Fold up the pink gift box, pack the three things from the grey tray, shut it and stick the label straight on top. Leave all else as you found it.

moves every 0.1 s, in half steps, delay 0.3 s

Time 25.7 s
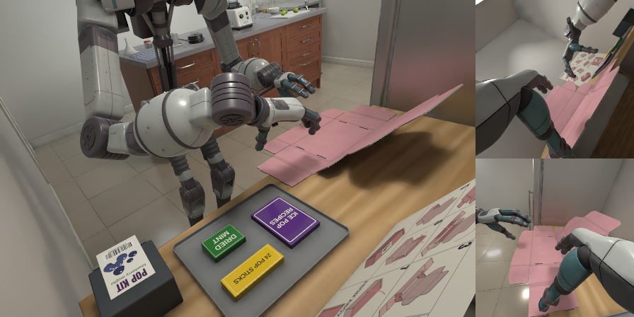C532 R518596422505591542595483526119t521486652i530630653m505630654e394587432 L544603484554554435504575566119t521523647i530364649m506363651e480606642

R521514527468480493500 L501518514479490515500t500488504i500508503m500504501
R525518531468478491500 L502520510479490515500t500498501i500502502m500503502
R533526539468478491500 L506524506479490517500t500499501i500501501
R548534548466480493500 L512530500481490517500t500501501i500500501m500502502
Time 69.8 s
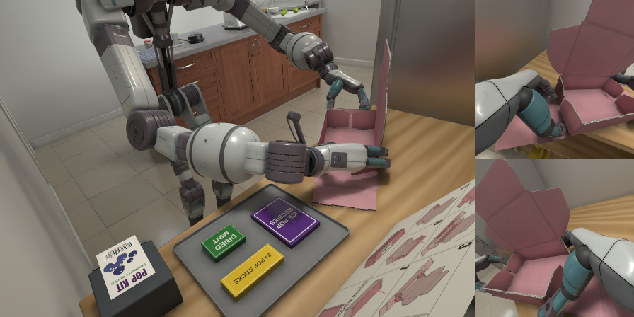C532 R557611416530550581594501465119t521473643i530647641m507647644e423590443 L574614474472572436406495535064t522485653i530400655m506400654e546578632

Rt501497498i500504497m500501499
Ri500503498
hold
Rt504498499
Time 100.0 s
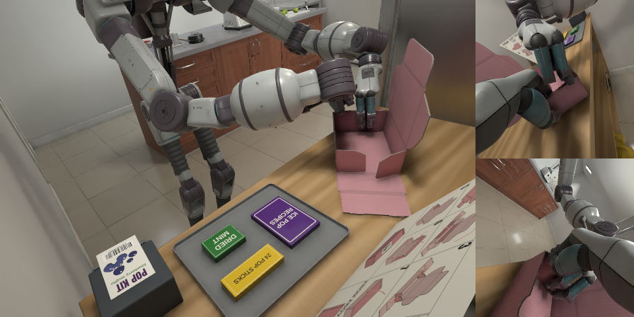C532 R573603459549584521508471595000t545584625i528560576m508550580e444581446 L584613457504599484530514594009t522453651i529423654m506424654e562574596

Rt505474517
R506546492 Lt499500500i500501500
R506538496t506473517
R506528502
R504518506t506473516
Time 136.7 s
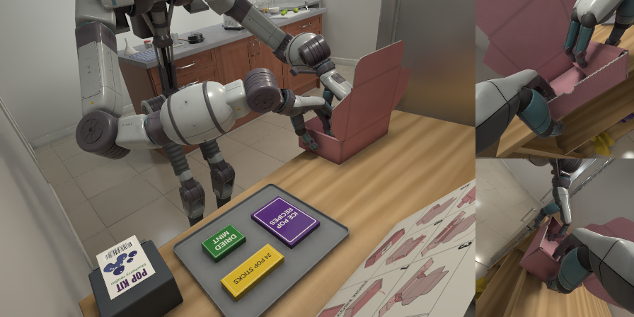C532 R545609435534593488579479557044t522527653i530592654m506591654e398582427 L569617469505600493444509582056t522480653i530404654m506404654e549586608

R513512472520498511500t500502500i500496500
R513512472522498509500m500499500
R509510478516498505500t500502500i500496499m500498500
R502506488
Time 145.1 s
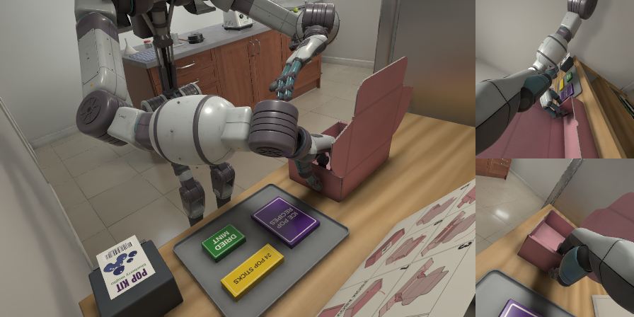C532 R534612391517599503574486565004t522548652i530573654m506573654e409567417 L536578433512586451565531569016t576376596i536349640m506331643e567567584

Lt483516507
Lt493504501i500500493m500499491
Lt498503500i500499494m500500497
L497510486500504498500t499501499
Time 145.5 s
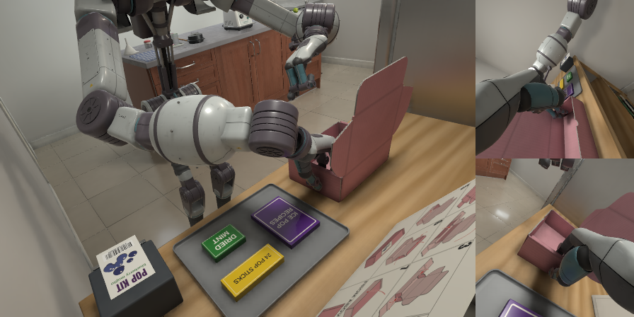C532 R534612391517599503574486565004t522548652i530573654m506573654e409567417 L536578433512586451565531569000t551416626i530448587m507450585e567567584

L488532458498514496500
L480550433498520494500t499500499
L475558423496524492500
L475556421496524492500t498499500
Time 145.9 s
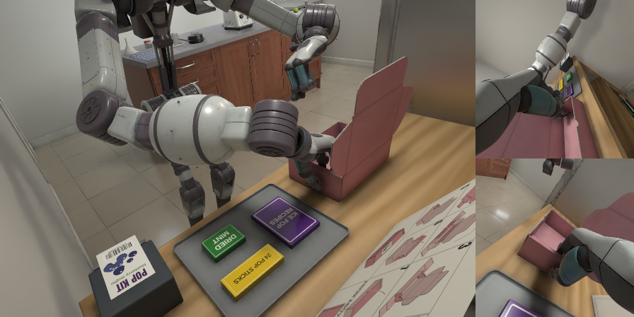C532 R534612391517599503574486565004t523548652i530573654m506573654e409567417 L535580430511586450568530567000t549420627i530447581m508450580e567568581

L475556423496524492500
L475550423496518494500
L471546421498510496500
L475536427t498499499e473508431
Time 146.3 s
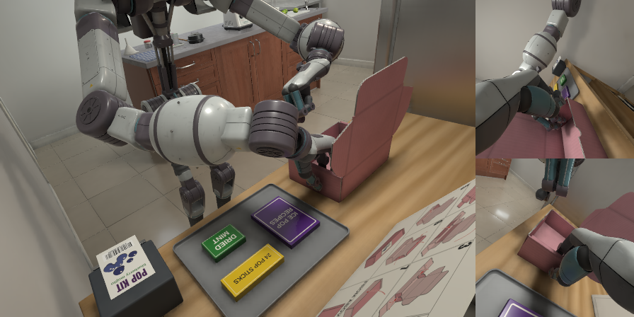C532 R534612391517599503574486565004t523548652i530573654m506573654e409567417 L530590416507584446578529555000t549421627i530447581m508450580e563571569

L486526448
R500500500 L499518474
L504512494
L506512502
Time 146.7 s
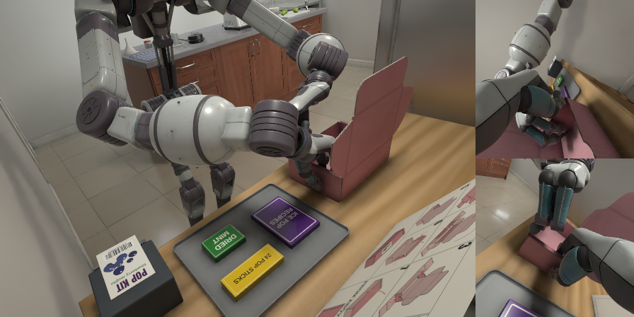C532 R534612391517599503574486565004t523548651i530573654m506573654e409567417 L525599401505583445583528549000t549421627i530447581m508450580e557574553

L506514504
L506518502t498499500
Rt503518493i499489496m500494498 L506522502t497500501
Rt503520492i499487495m500493497 L506526502t497502502
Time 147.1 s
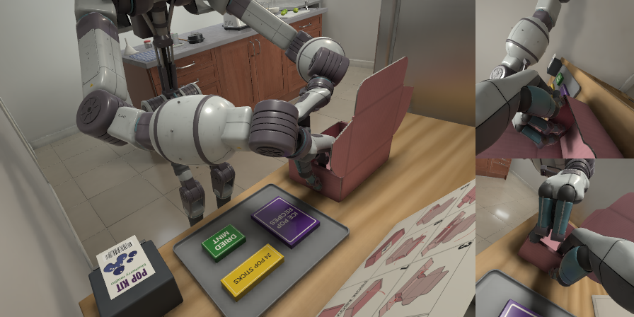C532 R534612391517599503574486565004t523548652i530573654m506573654e409567417 L525601399505583445582528549000t548420625i530447580m508450580e556575550

Rt503523491i499486495m500492497 L506530502t497503504
L506534502i499500500
Ri500484494m501491496 L506538502
Rt504522491 L508542502t498505506
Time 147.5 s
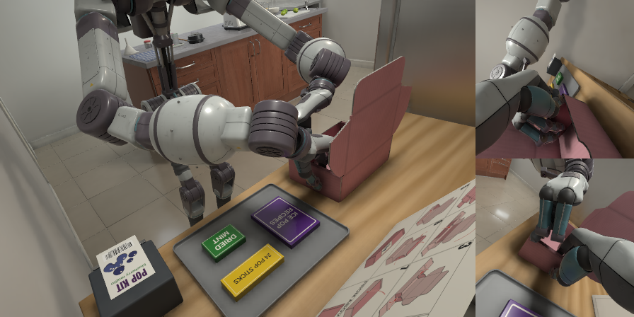C532 R534612391517599503574486565004t522549651i529573654m505573655e409567417 L526602399504583445582528550000t547418622i530446580m508450580e556575551

L510546502t498505507i500500499
Rt504517493i500487495m501492496 L510548502t498506508
R502498498500498502500t503513495i500489496m501493497 Lt497507509i500500499
Rt502508497i500494498m500496498 L508548502t497509510i500500498
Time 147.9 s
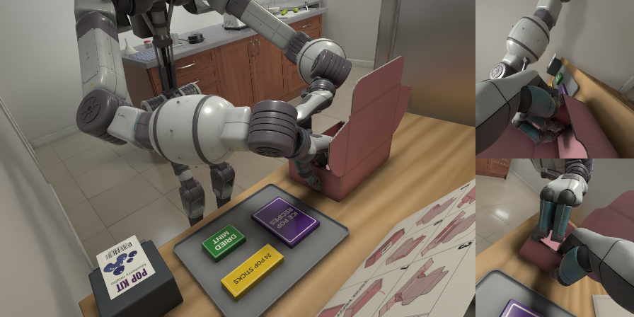C532 R534612391517599502574486565004t522550651i529573655m505574655e409567418 L526603400503584446582529550000t547417622i530445580m508450580e555575551

Rt500501500i500499500m500499500 Lt497510511i499500498
Rt500499500i500501500m500501500 Lt497511512i499500498
Rm500501500 Lt497512513i499500498
Rt501500500i500501500m500501500 Lt497513514i499500497
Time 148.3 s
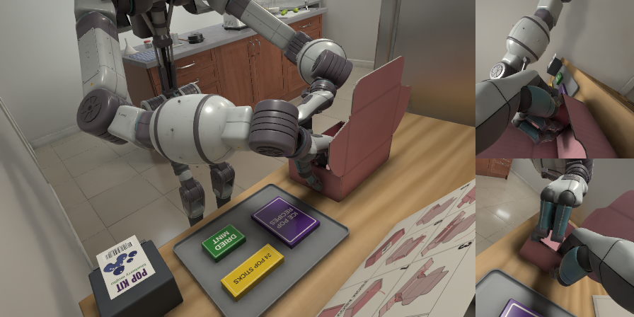C532 R534612391516599502574486566005t522549651i529574655m506574655e410566417 L526603400502584446581530550000t547416622i530443579m508450580e555575551

Rt501499500m500501500 Lt498514515
Rt501498500i500502500m500502500 Lt498515516i499500497
Lt497517516i499501496
Lt498517516
Rt500497501i500500499m500500499 Lt498518516i499501496
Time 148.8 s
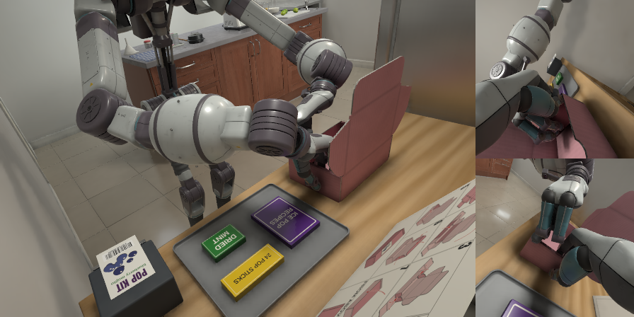C532 R534612391516599503574486566009t521547652i529576655m506576655e410567417 L526603400502584446581530550000t546416623i530441579m508450580e555576551

Rt500496501m500499499 Lt498519517
Rt500495501 Li499501496
Ri500499500 Lt499520517
hold
Lt500521516i499501497
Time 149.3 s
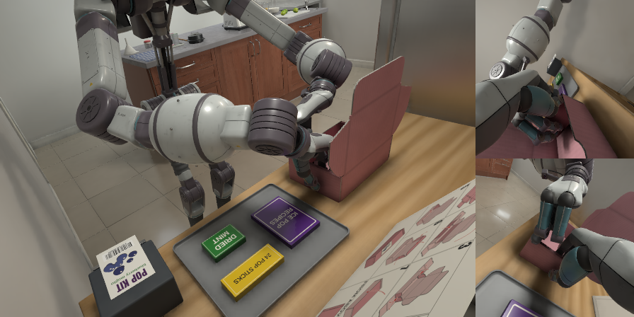C532 R534612391516599502574486566013t522544652i529577654m506577655e410567417 L526603400502584446581530550000t545416625i529440578m508450580e555576551

Li499501497
Lt501522515
R506506494
R510508492 Lt502523515i499502497
R510508490 Lt502523516i499502497
R510508490 Lt503524516i499502496
Lt503525516i499501497
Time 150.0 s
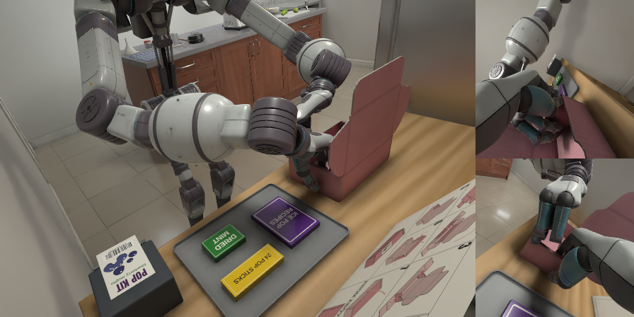C532 R534612391516599502574486566016t522541653i529576654m506577655e410566417 L526603401503584446581530550000t545417625i529440577m508450580e555576551

Lt504526517
hold
Lt504526517
L512544496t505527517
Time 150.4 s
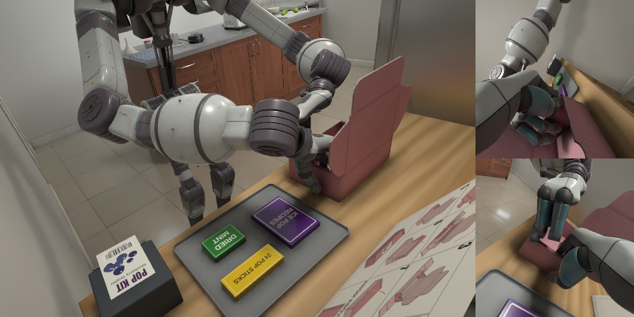C532 R534612391516599502574486566016t522541653i529576654m506577655e411566417 L525603400503584446581530550000t544418625i528441575m508450580e555576551

L506534494i500501498
L502524492t505527517
L498514490t505527516
L494508492t504524513
L492504498t503520510i501501502
L492502506t502517508
